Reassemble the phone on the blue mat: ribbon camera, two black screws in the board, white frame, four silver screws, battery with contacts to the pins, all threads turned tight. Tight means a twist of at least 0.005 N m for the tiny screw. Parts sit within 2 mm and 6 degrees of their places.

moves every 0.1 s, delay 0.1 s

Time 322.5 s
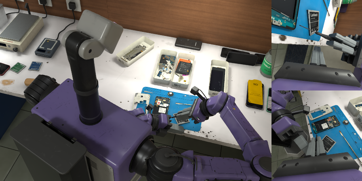C549 R543775457435571528539500592007e590718360 L546784445588547507547412495000e419780459

R493494502511479480500
R490492504514470473500
R489492505513467471500
R489493505512465472500
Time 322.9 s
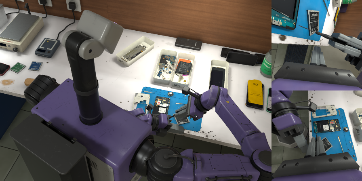C549 R540773458446581523514482597007e590715364 L546784445588547507547412495000e419780459

R489493506510464472500
R488493506507463474500
R487494506505462474500
R487496505502461476500
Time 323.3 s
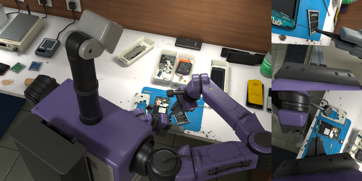C549 R536771460467594514464474590007e589707375 L546784445588547507547412495000e419780459

R487497505500460477500
R487497506498459478500
R488498506496461480500
R491498504497473486500
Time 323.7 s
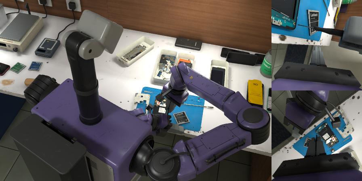C549 R532770462491600503421491560007e584698390 L546784445588547507547412495000e419780459

R495499502498487493500
R499500500
hold
hold
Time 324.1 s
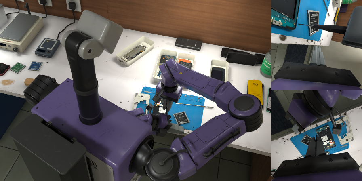C549 R530770462500600500411500545007e579693397 L546784445588547507547412495000e419780459

hold
R499501500500478500500
R500502500500459500500
R500503500500461500500
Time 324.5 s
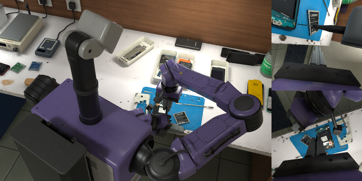C549 R530770462500600500406500534007e579693397 L546784445588547507547412495000e419780459

R500502500500479500500
R500503500
R500502500500503500500
R500502500500524500500e502507500
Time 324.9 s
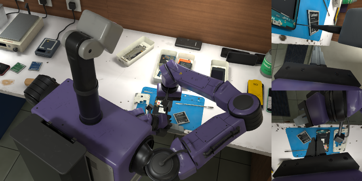C549 R530771462500600500400500507007e578692398 L546784445588547507547412495000e419780459

R500502500500547500500
R500502500500565500500
R500502500500571500500
R500502500500572500500
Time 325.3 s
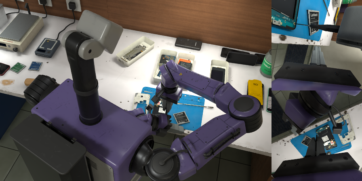C549 R530771462500600500419500559007e579694398 L546784445588547507547412495000e419781459

R500502499500572500500
R500502499500572500500e505513497
R500502499500572500500
R500502500500573500500
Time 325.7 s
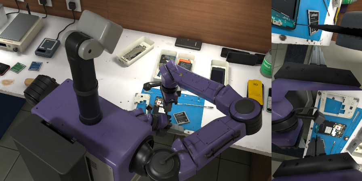C549 R530771462500600500493500600007e580697398 L546784445588547507547412495000e419781459

R500502500500573500500
R500502500500573500500
R500502500501572500500
R500502500501572500500e504516497
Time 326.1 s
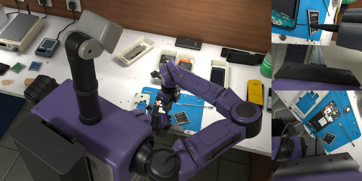C549 R530771462500600499572500569007e581701397 L546784445588547507547412495000e419781459

R500502500501572500500
R500502500500572500500
R500502500500572500500
R500502500500572500500
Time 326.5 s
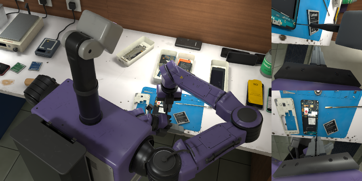C549 R530771462500600500599500490007e582706397 L546784445588547507547412495000e419780459

R500502500500573500500
R500502500500573500500e501519500 Le499500500
R500502500500573500500
R500502500500572500500
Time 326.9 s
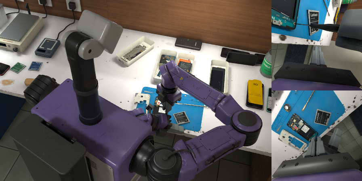C549 R530771462500600500556500417007e582711396 L546784445588547507547412495000e419780459

R500502501500572500500
R500502501500572500500
R500502501500572500500
R500502501500572500500
